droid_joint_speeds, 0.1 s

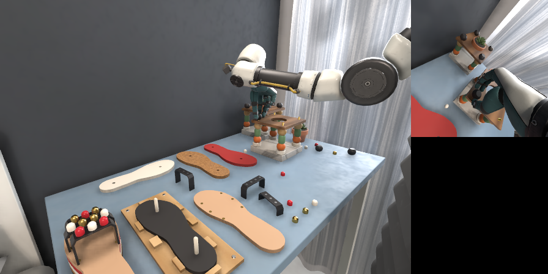R joints 34 2 65 -35 -99 87, 526 -352 147, 0 1 -100, -6 -100 -1, 26, tips 15 26 125, 24 67 125, 6 67 125, -10 43 56, -22 42 51. Torso joints 439. Base. Camera 234 409 346, 55 -77 -33, -82 -57 -4

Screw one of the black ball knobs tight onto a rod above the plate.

[-0.57, 0.21, 0.95, 0.68, 0.84, -1.85, 0.72, 0.000, 0.000, 0.000, 0.000, 0.000, 0.000, 0.000, 0.000, 0.000, 0.000, 0.000, 0.000, 0.000, 0.000, 0.000, 0.000, 0.000, 0.000, 0.00]
